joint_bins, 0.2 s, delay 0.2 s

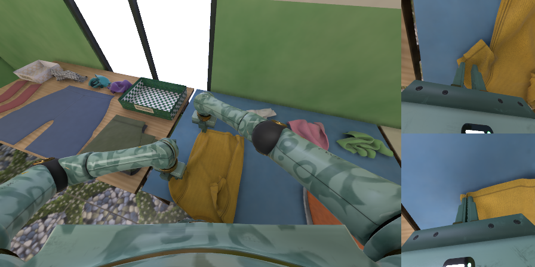R joints 67 -6 -72 37 79 -90 -93, 571 -19 795, 7 -2 -100, -31 -95 -1, 2. L joints 48 34 -80 118 84 -113 -82, 321 114 803, 0 1 -100, -31 -95 -1, 16. Torso joints 344. Base. Head 0 54. Camera 136 1 1370, 58 0 -81, 0 -100 0

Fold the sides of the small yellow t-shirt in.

128 128 128 128 128 128 128 6 127 127 128 127 125 129 127 70 128 128 128 128 128 128
